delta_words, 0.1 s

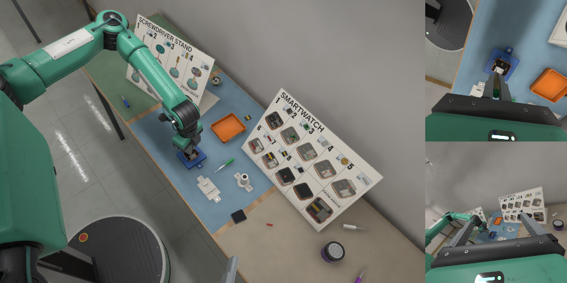R 89 537 56, 26 21 94, 87 37 -32, 110. L -79 925 534, 0 100 0, 59 0 81, 11. Base. Camera 1021, 0 85 52, 100 -1 0

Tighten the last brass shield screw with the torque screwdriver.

R right 0 tipaway 0 L left 1 up 1 away 1 tipaway 0 close 5 B500500500
